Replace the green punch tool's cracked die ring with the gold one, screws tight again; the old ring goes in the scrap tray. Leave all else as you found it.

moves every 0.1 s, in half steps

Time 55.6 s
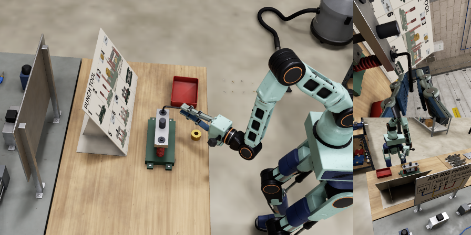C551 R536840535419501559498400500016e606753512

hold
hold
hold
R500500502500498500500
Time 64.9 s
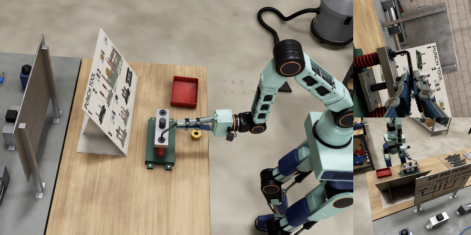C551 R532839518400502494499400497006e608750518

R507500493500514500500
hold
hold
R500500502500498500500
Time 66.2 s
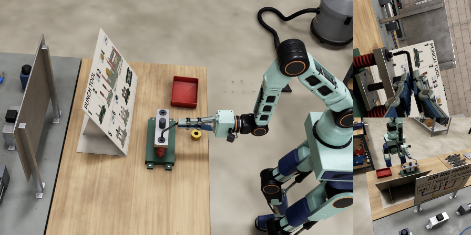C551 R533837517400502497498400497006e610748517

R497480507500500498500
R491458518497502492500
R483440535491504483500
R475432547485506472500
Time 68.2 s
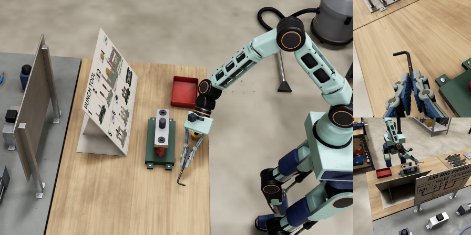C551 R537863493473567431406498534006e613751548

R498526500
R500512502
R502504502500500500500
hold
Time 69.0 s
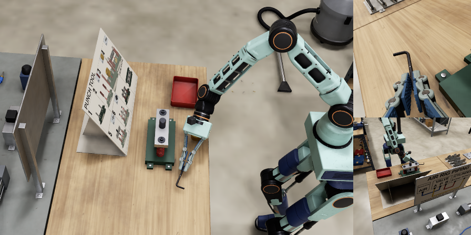C551 R537870493471561426407499535006e609757553

R502524502
R500512502
hold
hold
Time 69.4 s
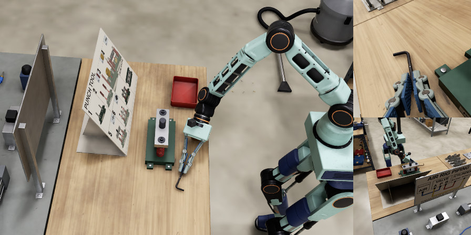C551 R537873493471560426407498536006e608760554

R500504500500500500514
hold
hold
hold
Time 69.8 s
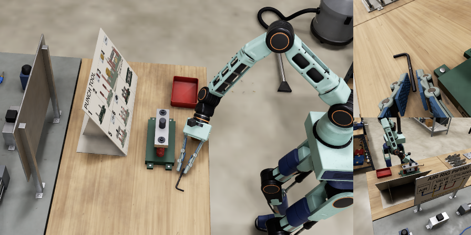C551 R537873494470560426407498536019e608760555

hold
hold
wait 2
R506486509
R509462519502500500508
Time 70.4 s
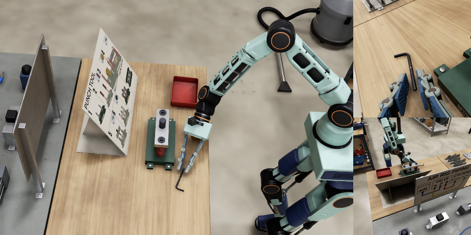C551 R537871495470560426407498536020e609759555

R510434525504500497500
R512418522507500491500
R509410515512504476500
R505408505520506464500
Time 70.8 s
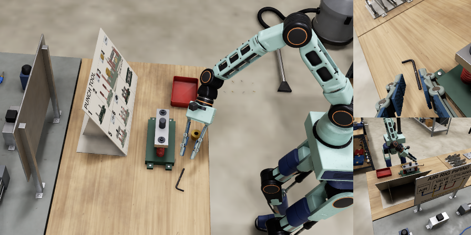C551 R539853499476568431408507538028e618745547

R502414500528510459500
R498420500532514460500
R487428504533518464500
R473438508535522468500
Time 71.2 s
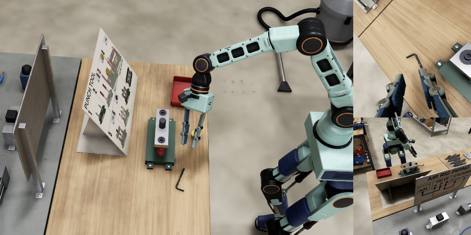C551 R537836500491586450417521552028e623737530

R458454513538524473500
R444468515541526477500
R432486517540526483500
R426498518540526487500
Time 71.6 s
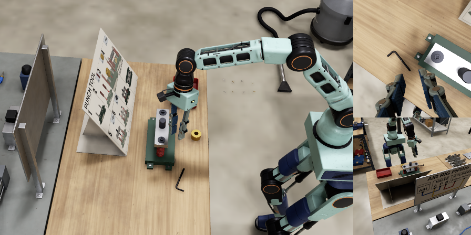C551 R525830504498598479432515572028e614743518

R432510519535522492500
R440516516530518497500
R463524510522514500500
R484528503514510500500
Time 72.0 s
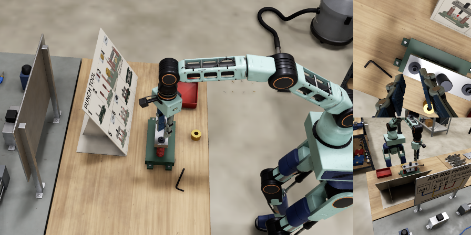C551 R515834507500600498442502582028e603757511

R496520501508504501500
hold
hold
hold
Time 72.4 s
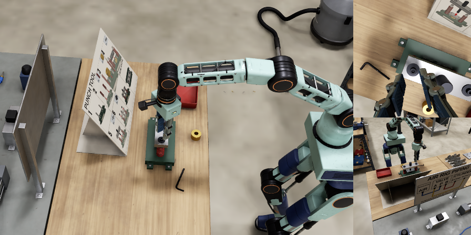C551 R514835507500600501443499582028e602759509

R498514500498500500493
R496526501
R496528503
R498524500
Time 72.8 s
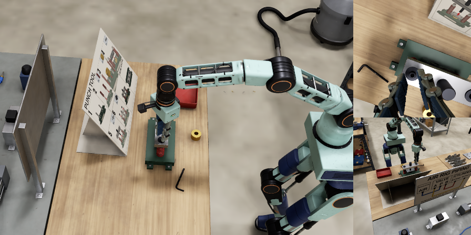C551 R514840508500600500443500582021e601760509

R500520500
R500518500
hold
hold
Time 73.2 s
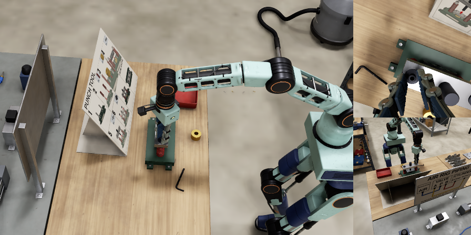C551 R514843508500600500443500582021e601760509

hold
R500500500500500500479
hold
hold
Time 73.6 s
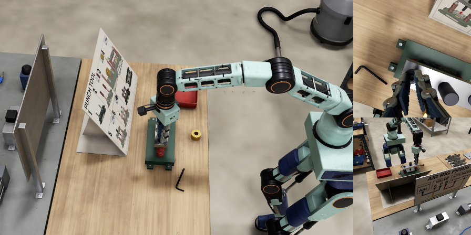C551 R514843508500600500443500582011e601760509

hold
hold
hold
R500500500500456500500
R500500500500410500500
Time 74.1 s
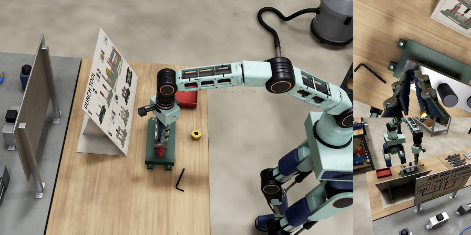C551 R514843508500600500440500580011e601760510

R500500500500396500500
R500500500500394500500
R500500500500392500500
R500500500498392500500
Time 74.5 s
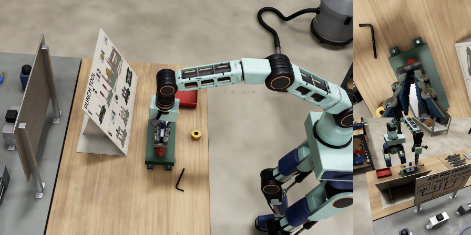C551 R514843508500600501400500503011e601760513

R502500500498394500500
R502500500498394500500
R502500500500394500500
R502500500500394500500
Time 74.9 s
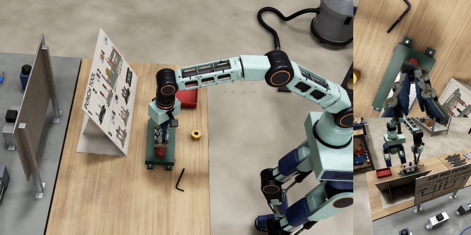C551 R513843508500600500428500431011e600760517

R502500500500392500500
R502500500500392500500
R502500500500392500500
R502500500500394500500e496506525
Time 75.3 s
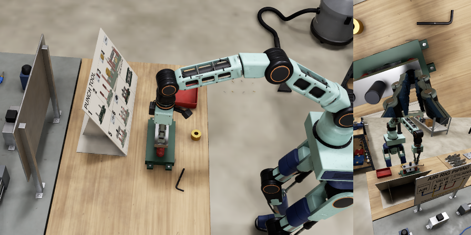C551 R513843508499600500500500400011e600760520

R502500502500392498500
R502500502500392498500
R502500502500394500500
R502500502500394500500
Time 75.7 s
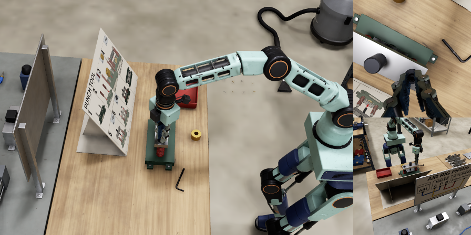C551 R513843507500600500573501432011e599762524

R502500502500394500500
R502500502500392500500
R502500502500394500500
R502500502500394498500
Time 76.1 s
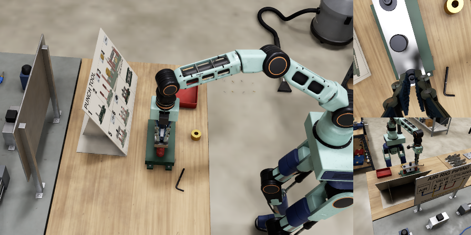C551 R514843507499600500600501505011e599763528

R502500502500394500500
R502500502500394500500
R502500502500392500500
R502500502500400500500
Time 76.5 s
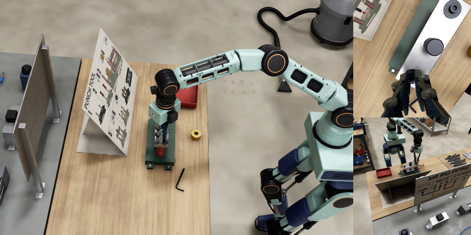C551 R514843507500600500566500575011e598764531

R500500502500438500500
hold
hold
R500500502500500500500
hold
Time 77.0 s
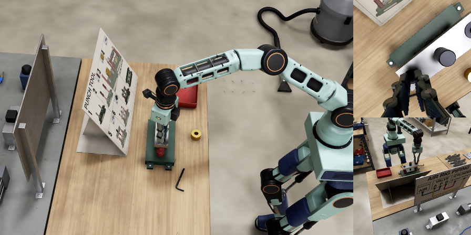C551 R514843507500600500543500590011e598765532

R500500502500500500510
R500500502500500500509
hold
hold
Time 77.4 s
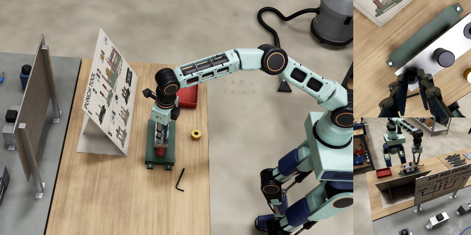C551 R514843508500600500543500590020e598765532

R502500498500508500512
R502500498500544498500
R500498500500584498500
R498498500500604500500
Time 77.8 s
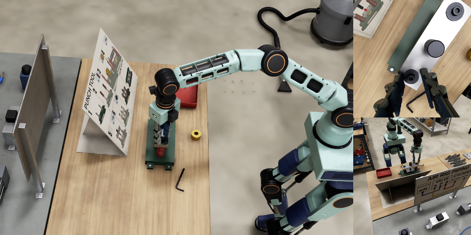C551 R514843508500600500576500565032e598764530

R500496500500606500500e503492491
R500498500500608500500
R500500500502606500500
R500500498502606500500
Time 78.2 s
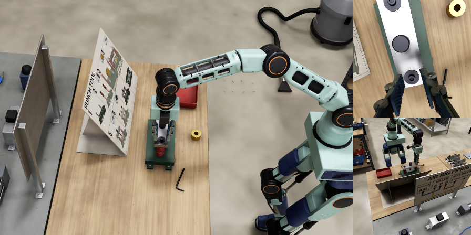C551 R514842508500600500600500490032e599763528

R500498498500608500500
R500500500500608500500
R500500500500608500500
R500500498500606500500
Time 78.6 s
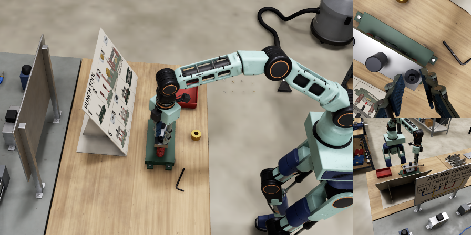C551 R514842508500600500562501421032e600761524

R500500500500606500500
R500500500500608500500
R500500500498608500500
R500500500498608500500
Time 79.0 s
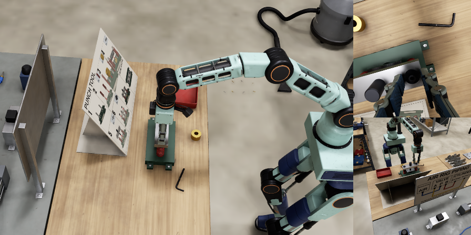C551 R514842508500600500495500400032e600760520

R500500500500606498500e500502490
R500500500500606498500
R500500500500608500500
R500500500500608500500
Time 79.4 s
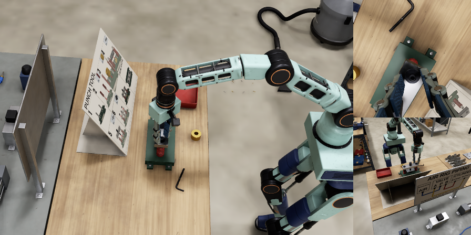C551 R514842508500600500419500442032e601760517

R500500500500608500500
R500502500500606498500
R500500500500606498500
R500500500500606500500
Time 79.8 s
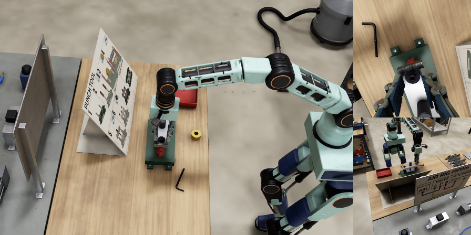C551 R514842508500600500402500519032e601760513

R500500500502606500492
R500502500500606500500
R500504500500598500500
R500500500500562500500
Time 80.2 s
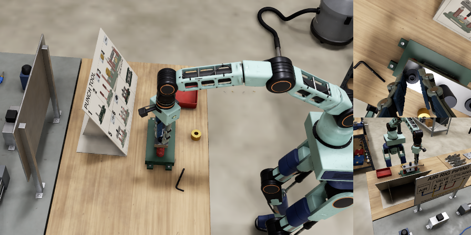C551 R514843508500600500435500576024e601760509

R500500500500522500500
hold
R500500500500500500476
R500500500
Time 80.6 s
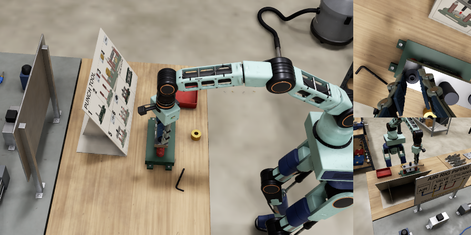C551 R514843508500600500443500582021e601760509

hold
hold
hold
hold
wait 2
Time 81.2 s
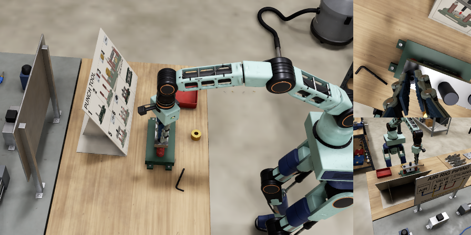C551 R514843508500600500443500582011e601760509

R500500500500456500500
R500500500500410500500
R500500500500392500500
R500500500500394500500
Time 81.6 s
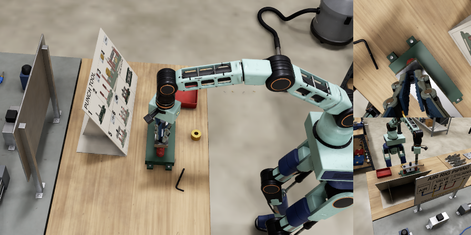C551 R514843508500600500406500533011e601760511

R502500500500392500500
R502500500500394500500
R502500500500394500500
R502500500500392500500e498500525
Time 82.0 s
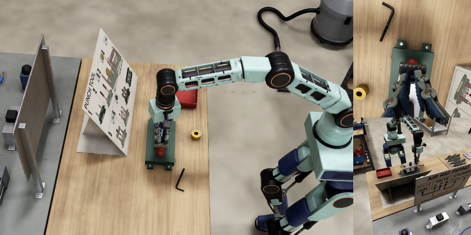C551 R514843508500600501411500455011e601760514

R502500500500392500500
R502500500498394500500
R502500500498394498500
R502500500500394500500
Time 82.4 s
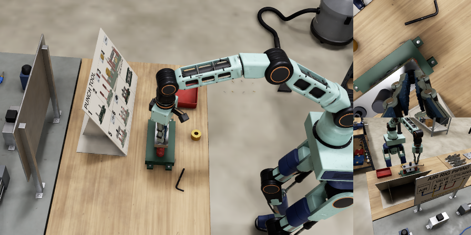C551 R514843508500600500461500408011e600760519

R502500500500392500500
R502500500500392500500
R502500500500394498500
R502500500500394500500
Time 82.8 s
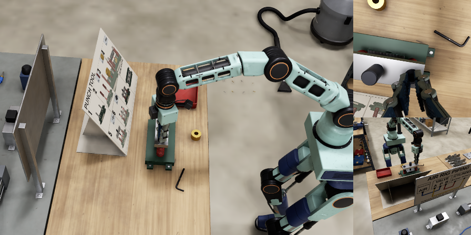C551 R513843508500600500548500413011e600761522

R502500500500392500500
R502500500500392500500
R502500500500392500500
R502500500500394500500
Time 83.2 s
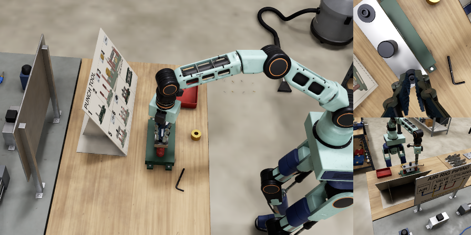C551 R514843507499600500597501475011e599762526

R502500500500392500500
R502500500500394500500
R502500500500394500500
R502500500500392500500e493512519
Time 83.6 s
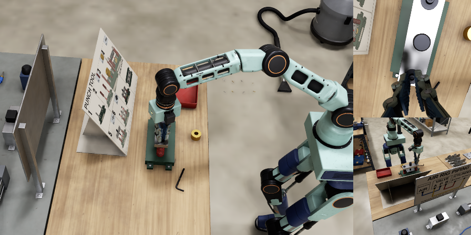C551 R514842507500600500586500552011e599763529

R502500500500394500500
R502500500500400500500
R502500500500436498500
hold
